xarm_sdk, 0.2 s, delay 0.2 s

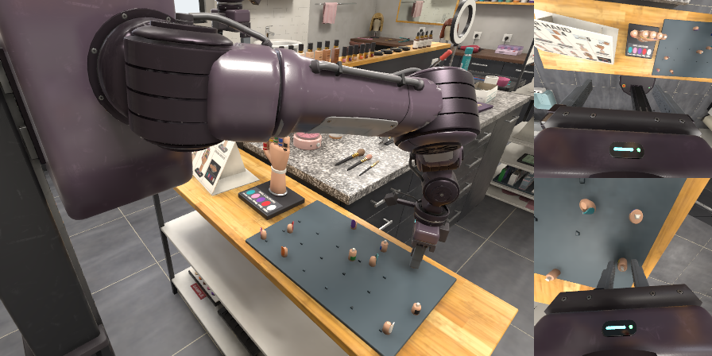R 593 -300 877, 0 0 -100, 90 43 0, 29. L 443 245 1278, 0 0 -100, 0 -100 0, 110. Base. Camera -56 -509 1437, 55 66 -51, 77 -63 1
right.set_servo_cartesian([592.7, -299.5, 876.7, -179.9, 0.0, 115.6])
right.set_gripper_position(225)
left.set_servo_cartesian([443.4, 244.7, 1277.8, -180.0, 0.1, 0.0])
left.set_gripper_position(850)
base.move(0.0, 0.0, 0.0)

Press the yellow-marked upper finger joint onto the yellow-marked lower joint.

right.set_servo_cartesian([592.3, -300.0, 869.6, -180.0, 0.1, 115.6])
right.set_gripper_position(1)
left.set_servo_cartesian([442.7, 244.7, 1278.0, -180.0, 0.1, 0.0])
base.move(-0.1, 0.1, 0.0)
